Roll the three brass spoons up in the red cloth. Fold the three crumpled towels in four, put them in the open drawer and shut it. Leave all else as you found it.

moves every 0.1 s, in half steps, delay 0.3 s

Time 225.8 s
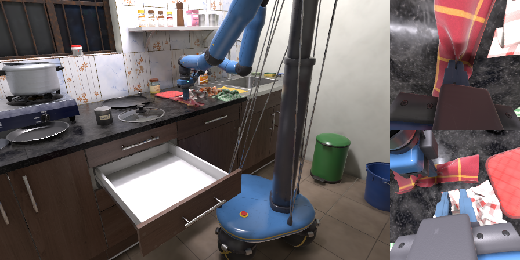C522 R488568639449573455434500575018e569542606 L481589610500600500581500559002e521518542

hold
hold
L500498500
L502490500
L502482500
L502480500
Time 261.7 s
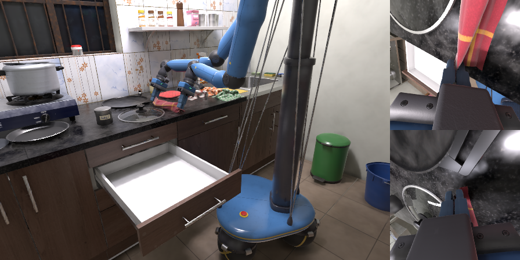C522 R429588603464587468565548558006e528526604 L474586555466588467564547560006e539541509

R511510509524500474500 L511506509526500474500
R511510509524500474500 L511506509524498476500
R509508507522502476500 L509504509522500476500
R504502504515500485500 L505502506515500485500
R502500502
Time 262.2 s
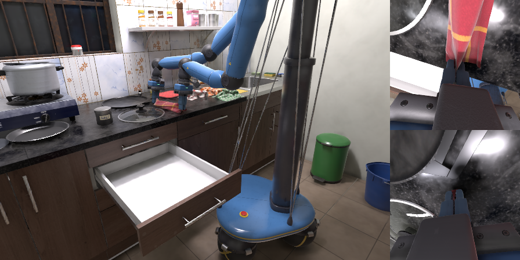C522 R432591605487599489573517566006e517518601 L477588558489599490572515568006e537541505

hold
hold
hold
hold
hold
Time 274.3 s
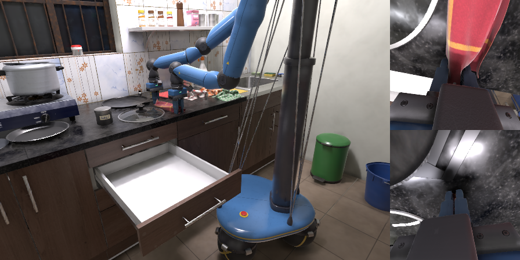C522 R433592606499600500575501567006e509509599 L472593558500600500573500569026e533540505

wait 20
L498496498495502506500
L498490496489502511500
L498486498485504513500
L498486498485504515500
L498486498484502519500
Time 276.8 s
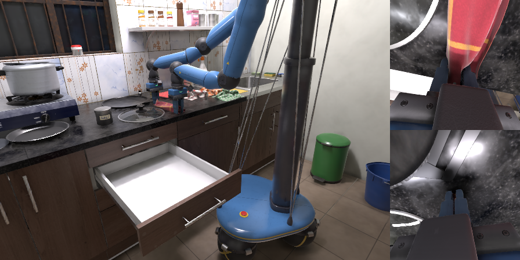C522 R433592606499600500575501567006e509510599 L472593557497600497573504568026e533540505

L496488496478502524500
L496490496476502526500
L496490496478500526500
L496490496478500526500
L496488496478502526500
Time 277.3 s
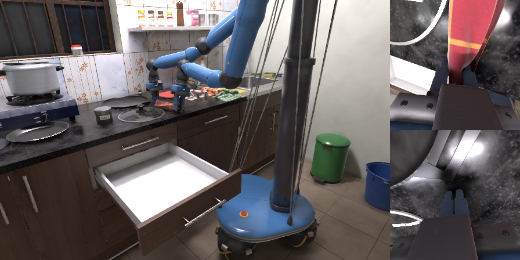C522 R433592606499600500575501567006e509509599 L471589556478596480572530563026e535540508

L496486496478502526500
L496488496476500526500
L496488498476500526500
L498486500478502526500
L498486498478502526500
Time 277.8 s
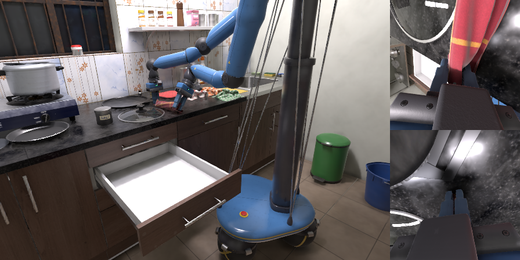C522 R433592606499600500575501567006e509509599 L469586555456581461561559553026e539540510

L498486498480500524500
L500490500487500515500
L500496500
hold
hold
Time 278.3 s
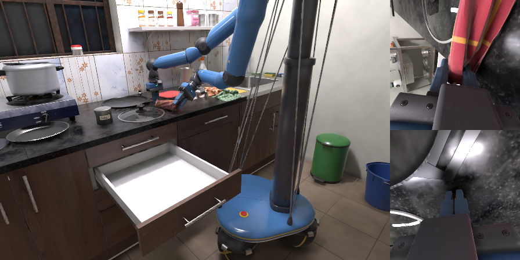C522 R433592606499600500575501567006e509509599 L469583555439559447545581538026e540539515

hold
hold
hold
hold
hold
hold
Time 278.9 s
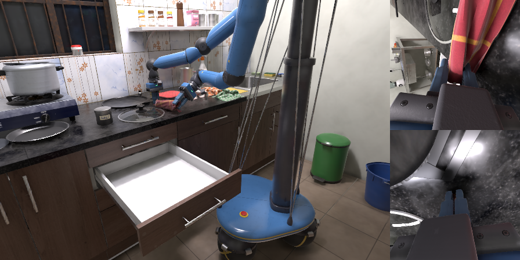C522 R433592606499600500575501567006e509510599 L469583555438558447544581537026e540539515

hold
hold
hold
hold
hold
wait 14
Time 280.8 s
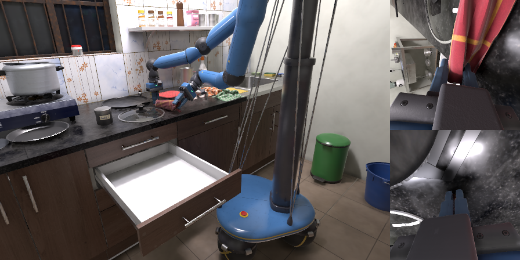C522 R433592606499600500575501567006e509509599 L469583555438558447544581538026e540539515

hold
hold
hold
hold
hold
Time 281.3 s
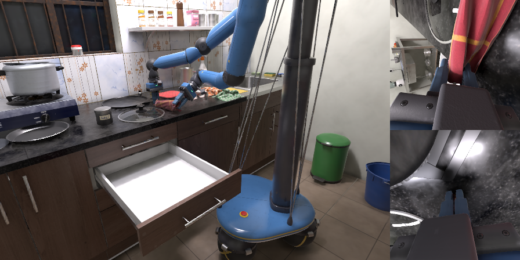C522 R433592606499600500575501567006e509509599 L469583555438558447544581538026e540539515

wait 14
L506502503
L511506509500498500500
L513508511
L513508509500498500500
L513508509502498500500
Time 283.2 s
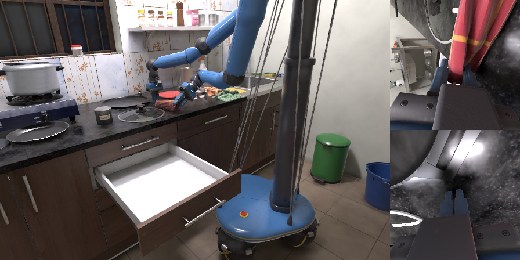C522 R433592606499600500575501567006e509509599 L469583556438558447544581538026e540539516

L511506509502498500500
L511506511504498498500
L513506511506496495500
L513506511505496494500
L513506511505496494500
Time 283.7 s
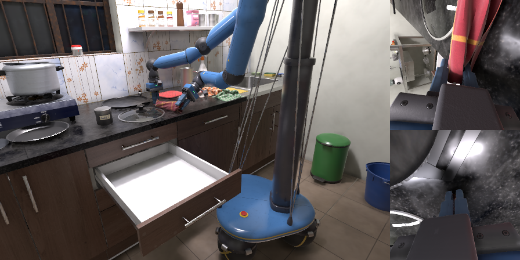C522 R433592606499600500575501567006e509509599 L472585558440558446544581539026e540538518

L513506511505496494500
L513504511505498494500
hold
L502500502
hold
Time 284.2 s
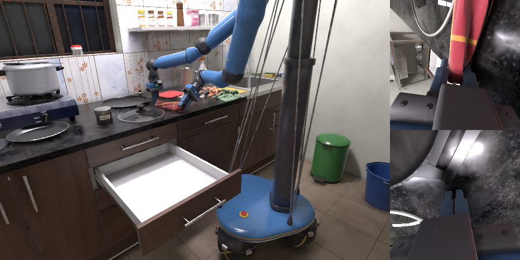C522 R433592606499600500575501567006e509509599 L476587561445564447547576545026e540537520

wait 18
L500500500502500500500
L502502502509498493500
L504506504515498485500
L504508504519498482500
L504506502519498482500
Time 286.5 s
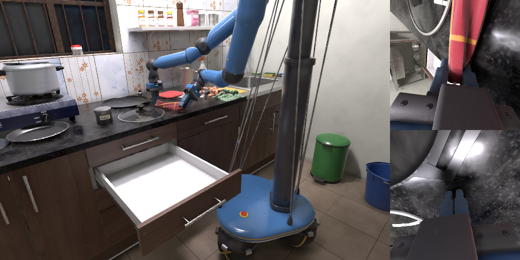C522 R433592606499600500575501567006e509509599 L477588562447567449548574547026e539537519

L504506504519498482500
L502506504518498480500
L502506504518498480500
L504506504520498480500
L504504502522498480500
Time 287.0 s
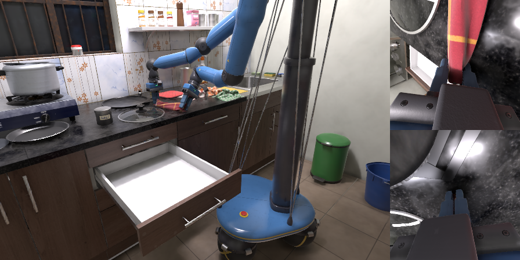C522 R433592606499600500575501567006e509510599 L478590563459582460558557558026e539538516

L502504502522498480500
L502504502520500480500
L502504502518500480500
L502502502513498487500
hold
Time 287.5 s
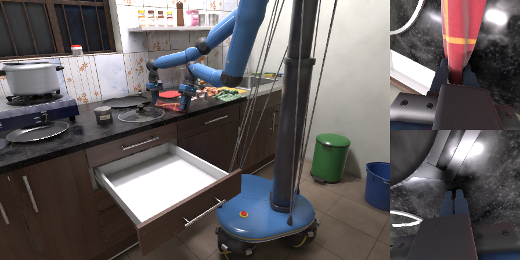C522 R433592606499600500575501567006e509510599 L478591564477595477565533568026e537539511

hold
hold
hold
R500500500500500500525 L500498500500502500516
L500500500
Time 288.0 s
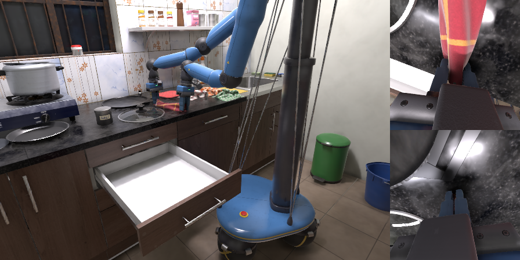C522 R433592606499600500575501567006e509510599 L479592564486598486567519571026e536540510

R500498500 L500500500500500500500
hold
hold
hold
L502500498
hold
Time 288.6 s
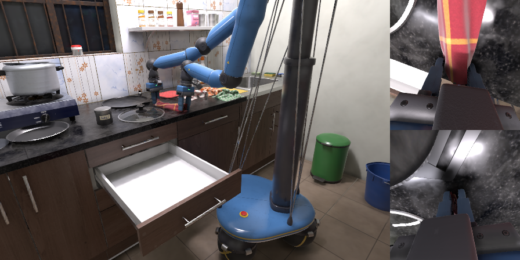C522 R433592606499600500575501567027e509509599 L479592564486598486568519571042e536540510

R502498500
L500498500
R500498500
R500484500 L502486500
R500464498 L506468499
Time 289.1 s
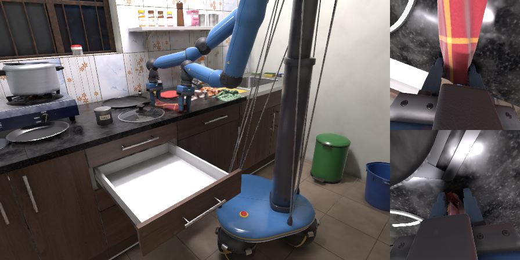C522 R433592606499600500575501567031e510510599 L479592564486598486568519571042e536540509

R502454498 L508458497
R504452498 L508456497
R504466498 L504468500
R502486500
L500498500
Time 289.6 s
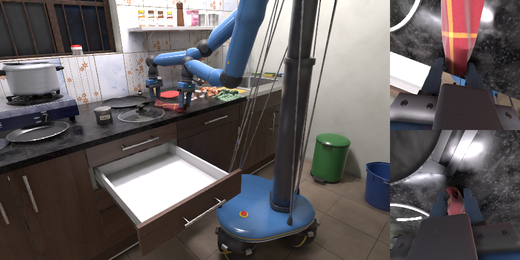C522 R433586606499600500575501567031e512513599 L480586564486598486568519571042e537540509

hold
hold
hold
R500494500 L500496500
R500484500e498482500 L500484500e500484500
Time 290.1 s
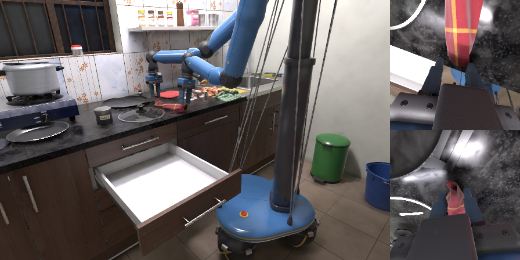C522 R433581606499600500575501567031e513514598 L480582564486598486568519571042e536540510

R500470500e498464500 L500468500e500466500
R500456498e498456500 L500458500e500458500
R502448498e500460500 L502450498e498458502
R502450500e500460500 L502448498e498460502
R502454500e500460500 L500454500e498460502
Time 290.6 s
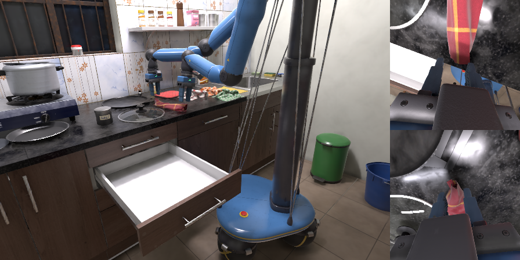C522 R433577606499600500575501567031e513510598 L480578564486598486568519571042e536536510

R500460500e498458500 L500460500e500460502
R500462500e498458500 L500462500e500460500
R500458500e500458500 L500460500e500460500
R502458500e500458500 L500460500e500460500
R502464500e498458500 L502462500e500458500
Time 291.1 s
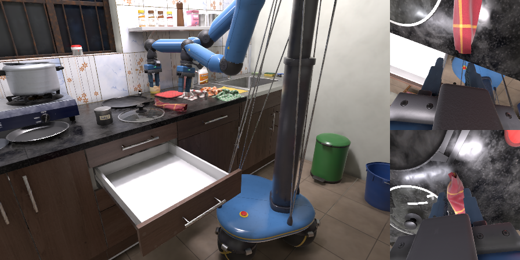C522 R433563606499600500575501567031e513497598 L480564564486598486568519571042e536522510

R500472500e498456500 L502472500e502460498
R500484500e498474500 L500486500e502476500
hold
hold
hold
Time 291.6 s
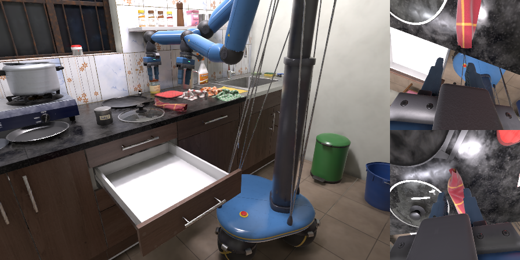C522 R433554606499600500575501567031e513487598 L480555564486598486568519571042e536513510

hold
hold
B498497497
B495491490
B491483480
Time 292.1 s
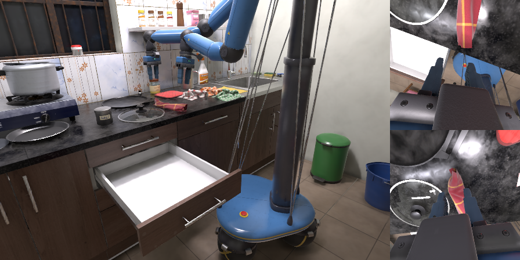C522 R433554606499600500575501567031e513486598 L480555564486598486568519571042e536512510

B486476472
B482469464
B479464459
B477461455
R502498500500500500500 B476460453
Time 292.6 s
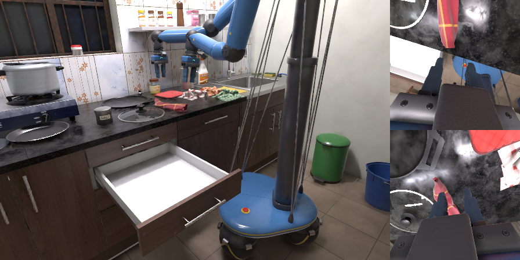C522 R445554623500600500579500561031e522486608 L489555578486598488573519566042e541512518

B476461453
R500498496 B477462455
B479465458
B483470463
B486476470
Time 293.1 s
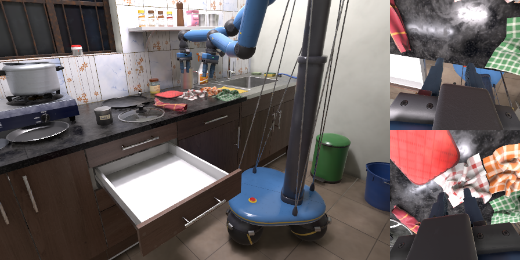C522 R482554665499600500589501546031e554486635 L518555612483598490583520552042e557512543

B490482479
B494490489
hold
hold
hold
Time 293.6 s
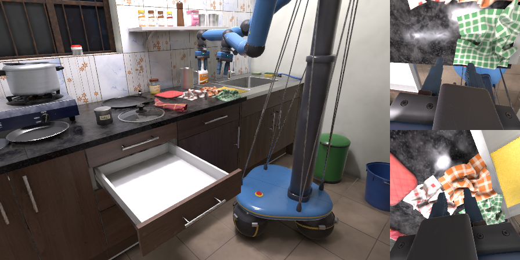C522 R510554687499600500593501536031e580486651 L539554631482598492588520542042e571512559

hold
hold
hold
hold
hold
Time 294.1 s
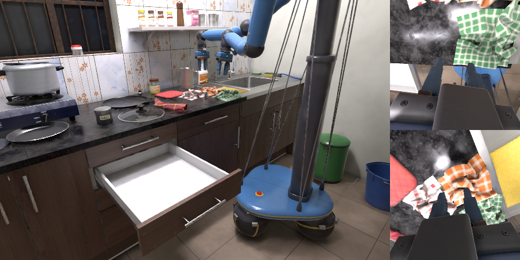C522 R509554686500600500593500536031e581486651 L538555630482598492589519542042e572512560

hold
hold
B501502503
B506511513
B512523528
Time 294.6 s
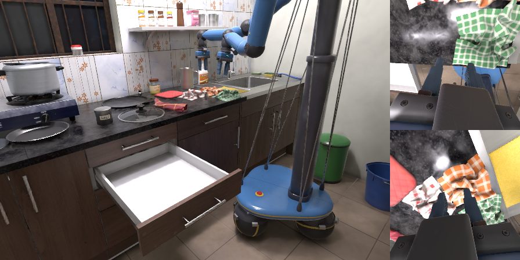C522 R510554686500600500593500536031e581486651 L539555630482598492589519542042e572512560

B518535541
B522544552
B524551560
B524553562
B524550559
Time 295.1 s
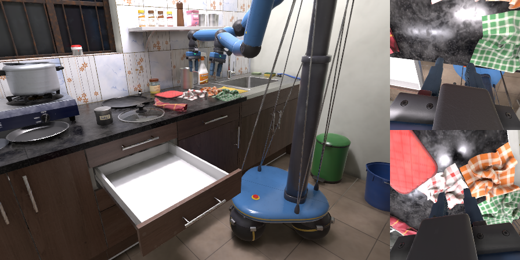C522 R488554669499600499589501545031e566486642 L522554616482598490584520551042e563512551

B521544553
B516535543
B512524530
B506511515
hold
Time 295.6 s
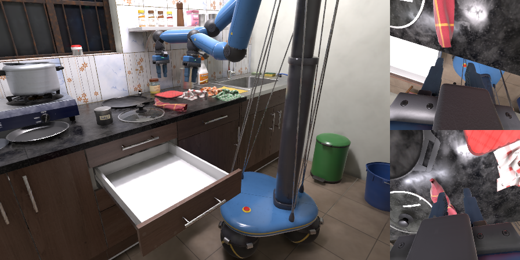C522 R441554617500600500577500563031e524486610 L487555573486598487571519568042e542512520

hold
hold
hold
hold
hold
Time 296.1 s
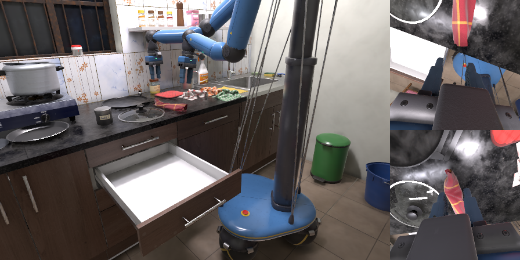C522 R436554609499600500575501566031e515486601 L483554567486598486568520571042e539512512

hold
hold
hold
R502500502 L502500502
R500510500e500510500 L500510500e500510500
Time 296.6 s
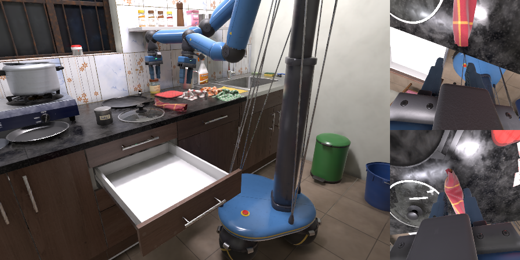C522 R435554608500600500575500566031e515486601 L482555566486598486568519571042e539512512

R500524498e500526500 L500526498e500526500
R500538498e500538500 L500540498e500538500
R498550498e498540500 L500548500e502542498
R500552500e498540500 L500550500e500542498
R502542502e500540500 L500544500e500540500
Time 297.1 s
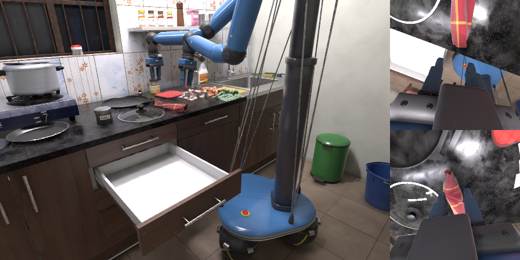C522 R436559608500600500575500566031e515491601 L483560566486598486568519571042e539517512

R502536502e500540500 L500536500e500538500
R500536500e500538500 L500536500e500538500
R500538498e500538500 L500538500e500538500
R500536498e500540500 L500536500e500538500
R500534500e500540500 L500534500e500540500
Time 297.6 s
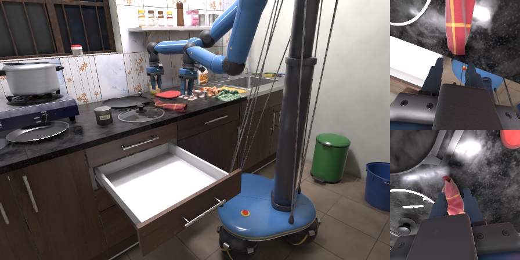C522 R436571609500600500575500566031e515500601 L483571566486598486568519571042e539526512

R500530500e502542500 L500528500e498540502
R500516500e502530500 L500516500e498528502
hold
L502498500
hold
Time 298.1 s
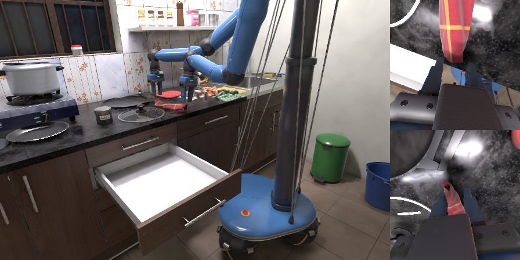C522 R436580608500600500575500566031e515511601 L483581566486598486568519571042e539537512

hold
R500502500500500500504 L500502500502500498511
R496506498502496504500 L494510497507496493500
R492510495506494505500 L487518491515494487500
R491514493508492505500 L487520489519494482500
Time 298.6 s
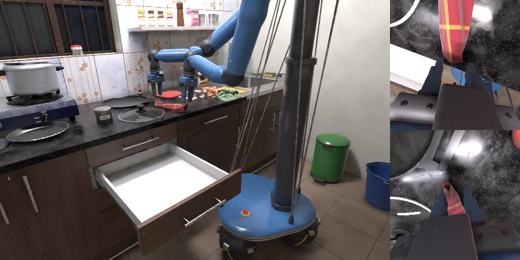C522 R436580608499600500575500566031e515512601 L483581566486598487568519571042e539539512

R490516495508492505500 L487520491517492484500
R494526497504496504500 L492524495511496491500
R498536498 L496530498
R500540500 L500532500500500500500
R500538500 L500530498
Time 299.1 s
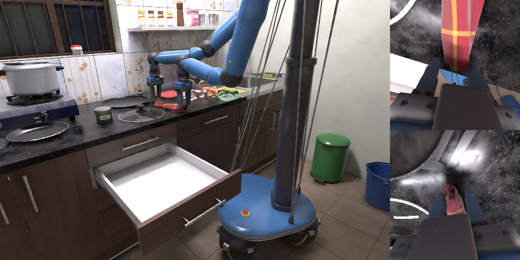C522 R434584607495600506571500571035e515513599 L480586564499600499565501576053e537539509

R500522500 L500518498
R500506498 L500506498
hold
hold
R502500500500500500491 L500498504500500500489
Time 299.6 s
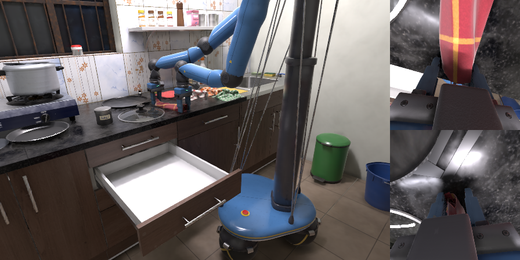C522 R433593607495600506571500571035e512509599 L479593564500600500565500576053e537539508

R500502502500500500483 L499500508500500500479
hold
R500498500
hold
hold
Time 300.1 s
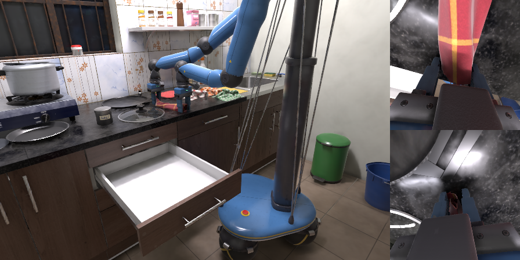C522 R433593607495600506571500571019e512509599 L479593565500600500565500576053e537539509

hold
hold
hold
hold
hold
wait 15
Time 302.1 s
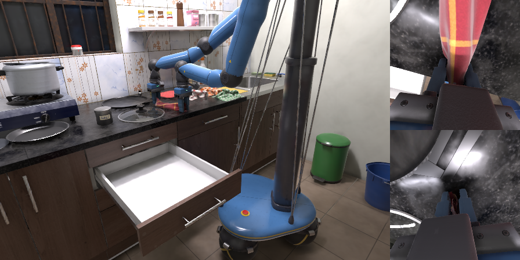C522 R433593607495600506571500571018e512509599 L479593565500600500565500576032e536539509

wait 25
R500500500500500500491 L500498500500500500490
hold
hold
hold
L502500500
hold
L500500500500500500495
R500500500500500500495 L500500500500500500490
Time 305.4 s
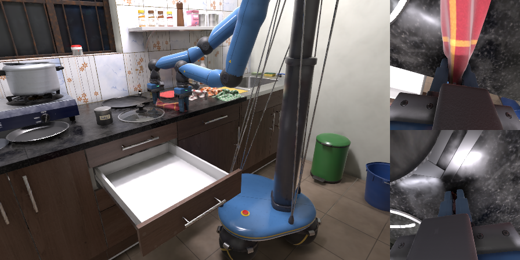C522 R433593607495600506571500571008e512509599 L479593565500600500565500576025e536539509

hold
hold
R502498500
hold
hold
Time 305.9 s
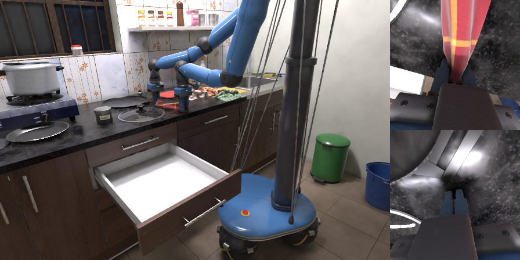C522 R433593607495600506571500571006e512509599 L479593565500600500565500576024e536539509

R500500500
hold
hold
hold
hold
hold
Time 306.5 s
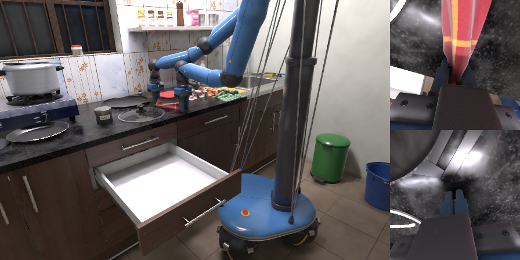C522 R433593607495600506571500571006e512509599 L479593565500600500565500576024e536539509

R500498498
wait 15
R502500498 L502498498
R511500491500498502500 L511494493500498500500
R519498482 L521492486
R522498476500496500500 L527490482500498500500
R522498474500496500500 L529490481500496500500
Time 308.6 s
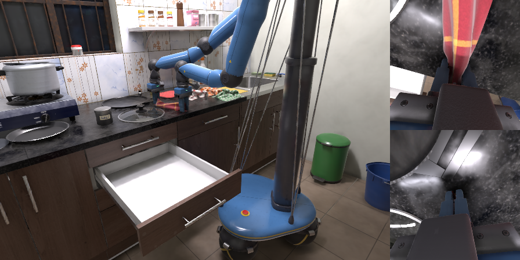C522 R433593606494600506571500571006e512509598 L480592564500600500565500576024e537539509

R527500470500496500500 L532492477500496500500
R531500467500496500500 L536494475500496500500
R533500465500496500500 L540498472500494498500
R533498463500494500500 L540498472500494498500
R533500463500494500500 L540496472500494500500
